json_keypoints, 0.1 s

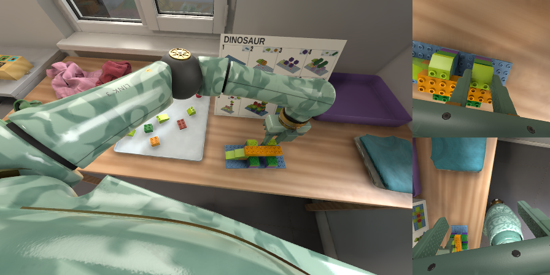R 417 -488 356, 0 0 -100, -85 -53 0, 110. L 464 -131 75, 0 0 -100, 31 -95 0, 31. Base. Camera 175 20 508, 46 15 -87, 31 -95 0
{"right": {"points": [416.9, -487.9, 475.8, 472.0, -453.6, 355.7, 362.0, -522.9, 355.8]}, "left": {"points": [463.9, -131.0, 194.7, 472.0, -155.2, 74.8, 456.2, -107.2, 74.7]}, "base": [0.0, 0.0, 0.000]}

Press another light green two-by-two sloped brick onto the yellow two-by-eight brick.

{"right": {"points": [416.7, -487.5, 476.0, 471.8, -453.2, 356.0, 361.8, -522.5, 356.1]}, "left": {"points": [463.7, -130.7, 189.7, 466.9, -140.0, 69.7, 460.7, -121.0, 69.7]}}
